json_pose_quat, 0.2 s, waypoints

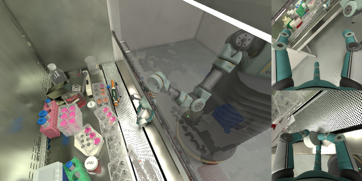R 464 -543 29, 54 -9 -84, -83 13 -54, 33, tips 0 -32 146, 10 6 139, -23 21 145. L 403 19 229, 34 -79 -50, -91 -41 2, 142, tips 0 82 147, 71 -41 147, -71 -41 147. Camera 792 -430 677, -60 -27 -76, -42 91 1
{"right": {"position": [0.464, -0.543, 0.029], "rotation": [0.182, -0.620, 0.731, -0.219], "gripper": 0.033, "thumb": [0.000, -0.032, 0.146], "index": [0.010, 0.006, 0.139], "middle": [-0.023, 0.021, 0.145]}, "left": {"position": [0.403, 0.019, 0.229], "rotation": [0.278, 0.730, -0.467, 0.414], "gripper": 0.142, "thumb": [0.000, 0.082, 0.147], "index": [0.071, -0.041, 0.147], "middle": [-0.071, -0.041, 0.147]}}

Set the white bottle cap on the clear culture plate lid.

{"right": {"position": [0.467, -0.545, 0.038], "rotation": [0.163, -0.649, 0.701, -0.246], "gripper": 0.036, "thumb": [0.000, -0.027, 0.145], "index": [0.023, 0.013, 0.144], "middle": [-0.026, 0.009, 0.144]}}
